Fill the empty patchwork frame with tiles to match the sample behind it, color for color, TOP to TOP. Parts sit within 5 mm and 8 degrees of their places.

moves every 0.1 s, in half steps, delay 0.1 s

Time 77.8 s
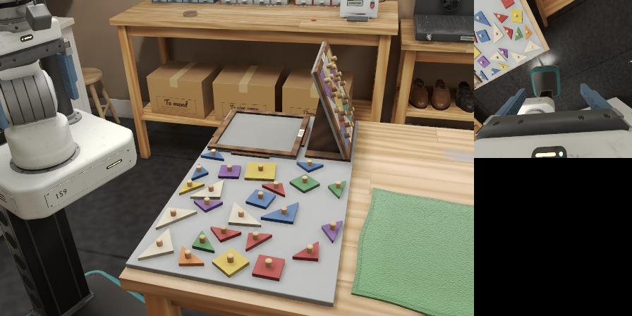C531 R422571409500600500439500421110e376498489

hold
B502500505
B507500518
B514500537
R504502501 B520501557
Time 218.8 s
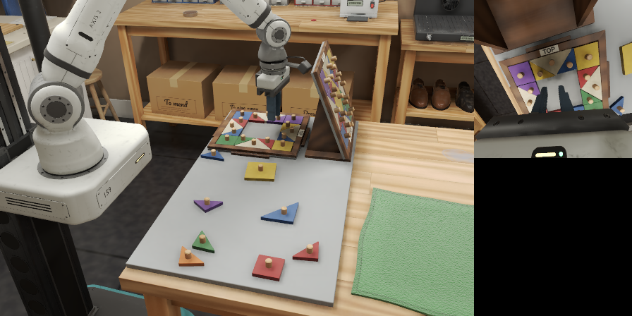C531 R518635523500600501452500412022e451516501

R480498369499542502500
R485500368497542500500
R491500367498540499500
R496500366500540500500
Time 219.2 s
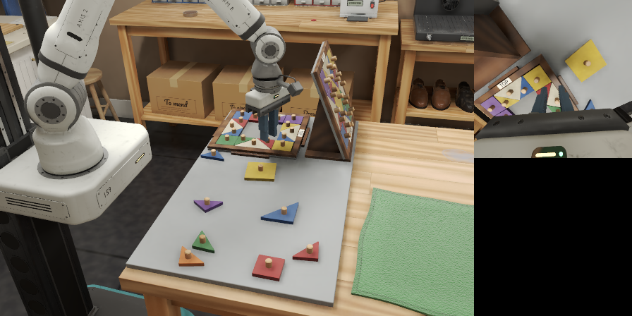C531 R514635495500600501428501431022e447512488

R502498366499542502500
R506500366497542500500
R512500369497540500500
R518500368499540502500
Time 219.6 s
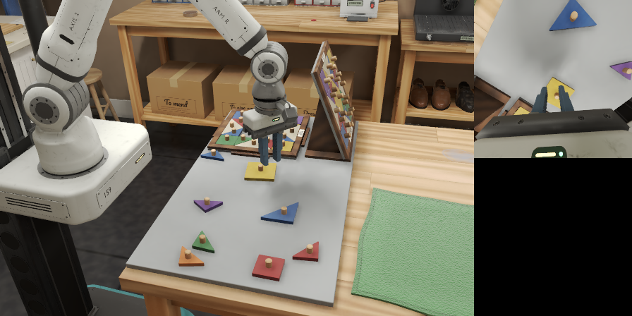C531 R514635467500600501410501456022e447512475

R524500367500540500500
R526502367498542499500
R530500369497542500500
R534504373497540500500
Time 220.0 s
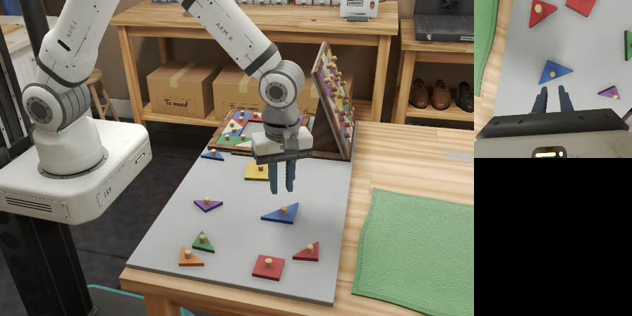C531 R519635438500600501401500485022e451517462

R535508378498538499500
R531512397498532499500
R527512422498524499500
R517510455499514502500
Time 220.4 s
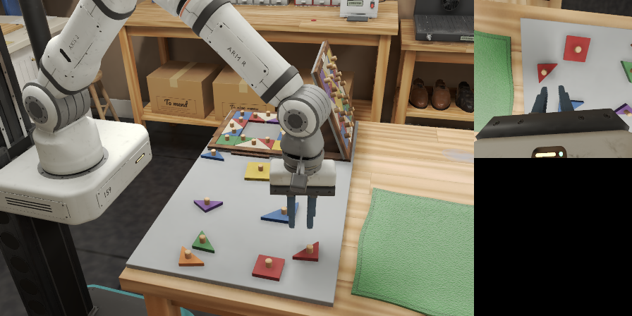C531 R526637413500600501401500513022e457526449

R509506479500508500500
R502506494
R501508498498500499500
R500508500
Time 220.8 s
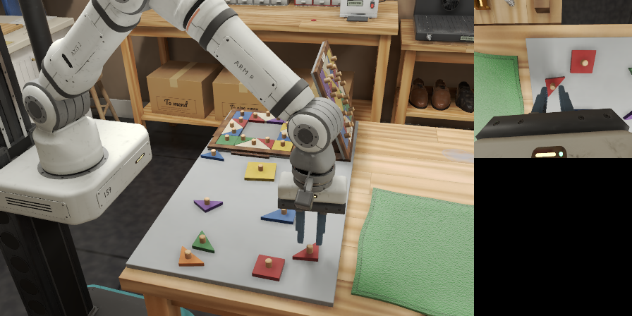C531 R528638407500600501402500520022e459531445

hold
hold
hold
R502508501
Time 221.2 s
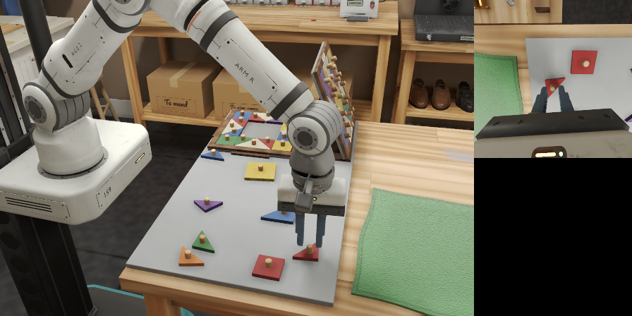C531 R528640407500600500402500520022e459531445

R502518501
R500520500
R500514500
hold
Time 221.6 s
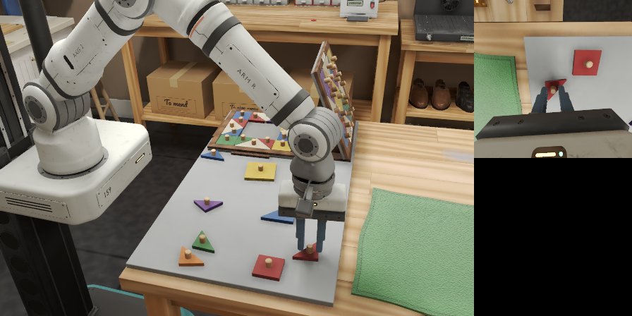C531 R528643407500600500402500520022e460532445

R499502502
R499500502500500500478
R500500500
hold
hold
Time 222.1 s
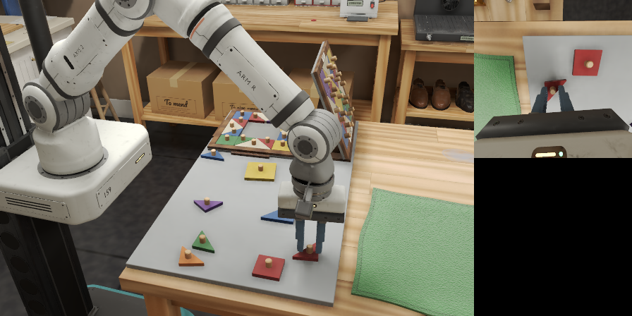C531 R528643407500600500402500520020e461533445

hold
hold
hold
hold
R500478500
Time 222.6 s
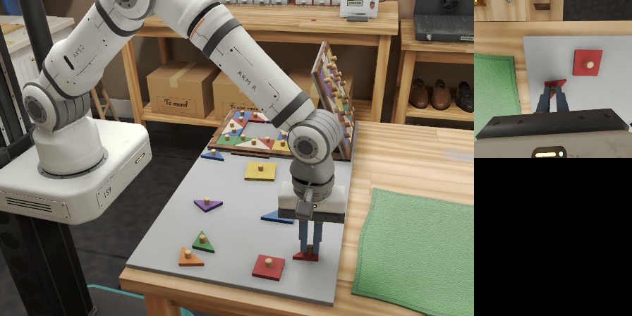C531 R528643407500600500402500520011e461533444

R499458502
R497448508500498500500
R492454517500494500500
R483468545500484500500
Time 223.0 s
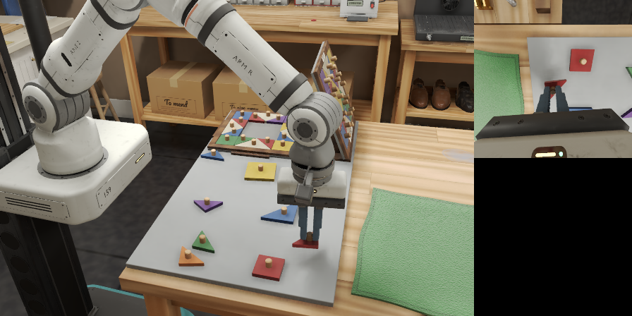C531 R528635408500600500402500519011e458529446

R472480577500474500500
R465488602500466500500
R463496615502460501500
R466500620502458501500
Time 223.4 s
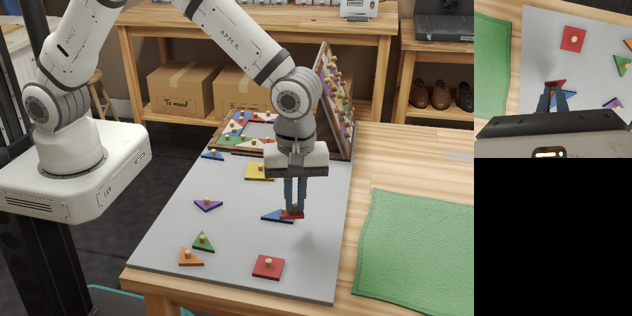C531 R522631425501600500400501498011e452521455

R468500621502460501500
R472498622500460500500
R477498623500460500500
R481500624502460501500
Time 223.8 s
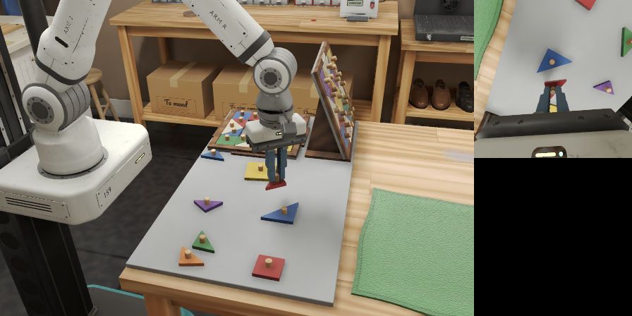C531 R515631451501600499405500468011e446513468

R487500623502460501500
R492500622502458501500
R495500625502458501500
R502500625502460501500
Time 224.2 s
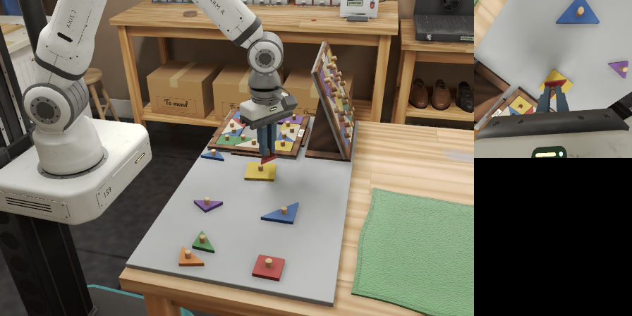C531 R512632478500600500420500441011e443510479

R507500626502460501500
R514500627501460498500
R521500624501458498500
R525504622502460501500
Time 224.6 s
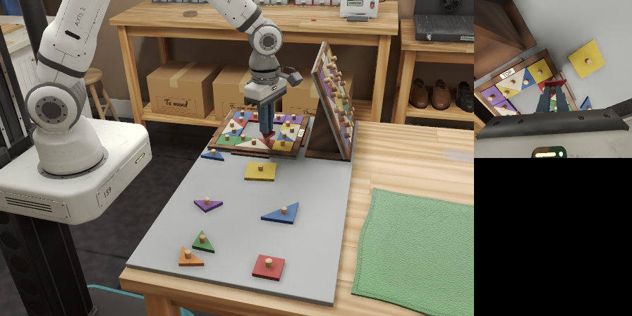C531 R513631501500600499438500422011e444511490

R530510616502462501500
R529516597503468500500
R524518574501474498500
R516514542501484498500
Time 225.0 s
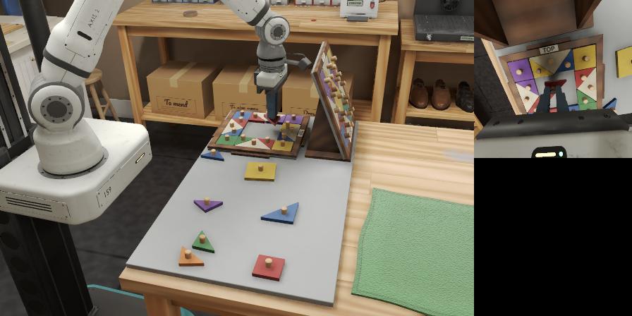C531 R518634527500600500464500407011e450516501

R508510519
R504512505
R502516501500500500500
R502514501
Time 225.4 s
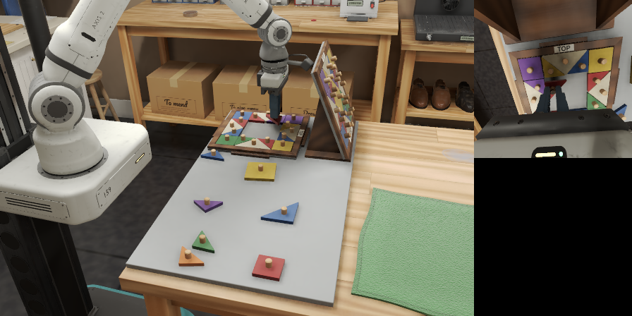C531 R520637531500600500469500405011e453519505

R500508500
hold
hold
hold
R500508500
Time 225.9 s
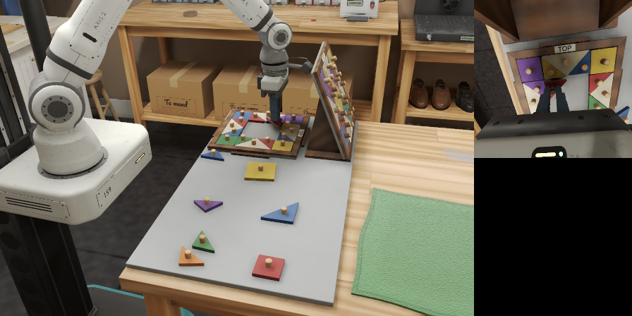C531 R520638531500600500469500405011e454519505

R500518500
R502518501
R504510501500498500500
hold
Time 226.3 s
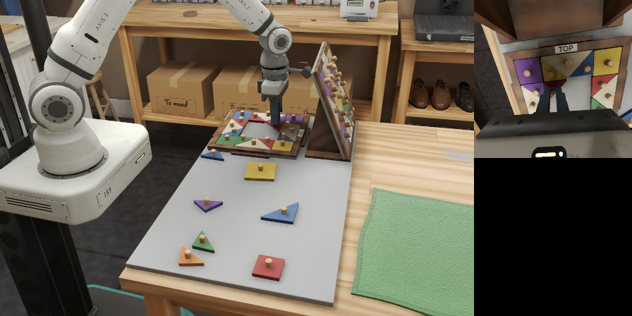C531 R520642532500600500469500405011e455521506

R500502500500500500500
hold
R500502500
hold
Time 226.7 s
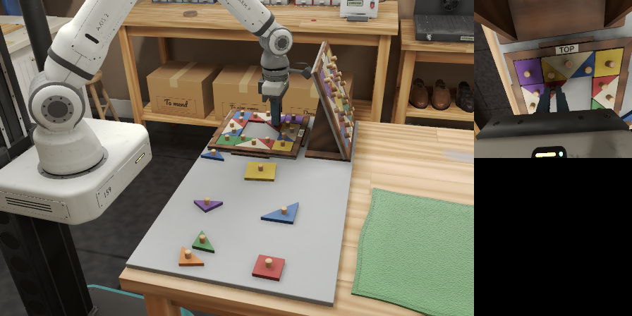C531 R520642532500600500469500405011e456521506

R500500500
R500500500500500500511
hold
hold
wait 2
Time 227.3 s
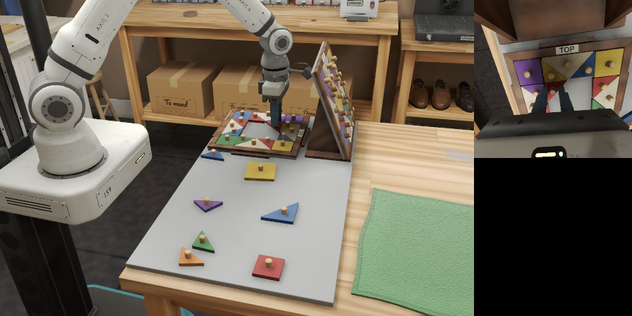C531 R521642532500600500469500405022e456521506

hold
R500486500
R498472499
R495468494
R492476484500504500500
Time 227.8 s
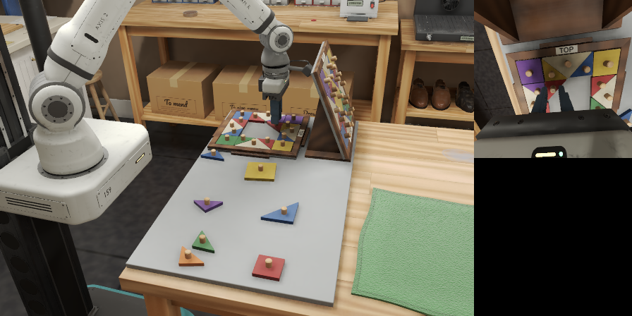C531 R521639532500600500469500405022e454520505

R479484459500508500500
R465490430500512500500
R454494409500516500500
R449498398500520500500
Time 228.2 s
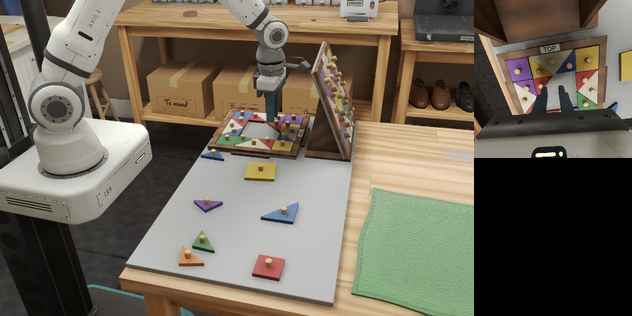C531 R516636523500600500464500407022e450515500

R446498396500520500500
R445498395499520502500
R446500393499520502500
R447500394499520502500
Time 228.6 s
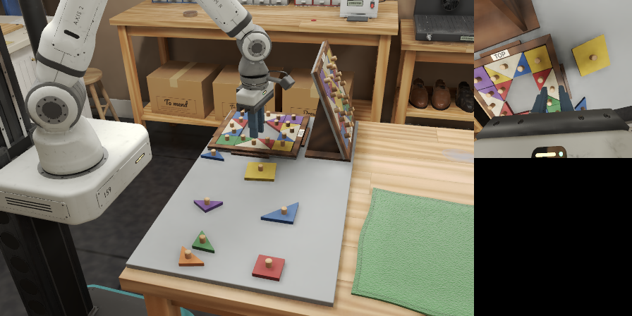C531 R505635501500600501451501413022e441509490

R447500394500520500500
R446500393498520499500
R446500393497518500500
R447500394499518502500
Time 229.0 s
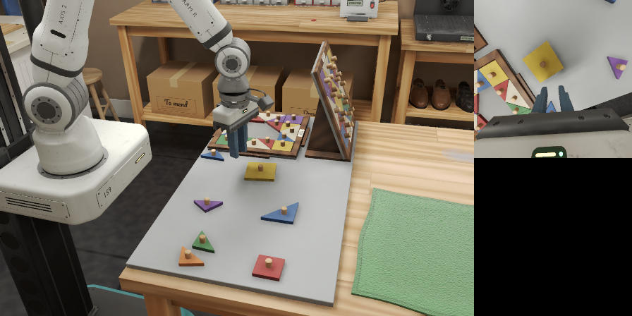C531 R494635478501600501438501421022e434505480

R447504394499520502500
R449506398497520500500
R457510414497516500500
R469512436499512502500
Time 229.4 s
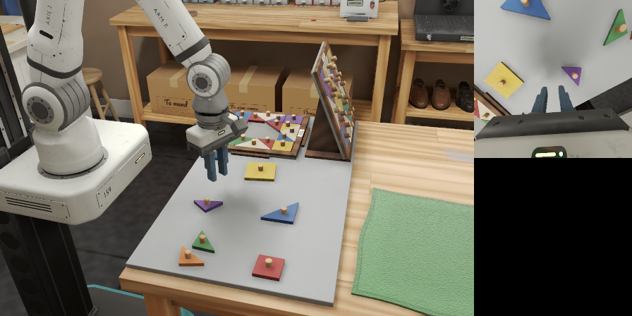C531 R483636455500600501428501431022e428504472

R482512461
R492508481
R498506493
R500508497
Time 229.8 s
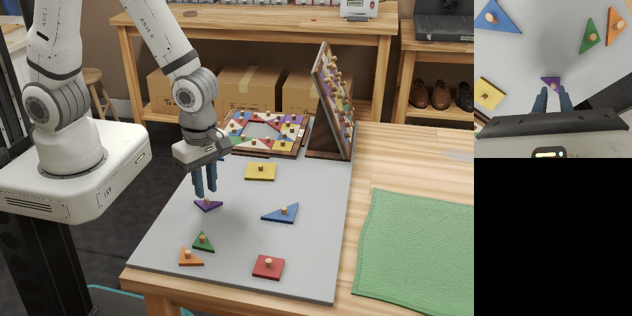C531 R479638446500600501424501435022e428504468

hold
R500502500500502500500
hold
hold
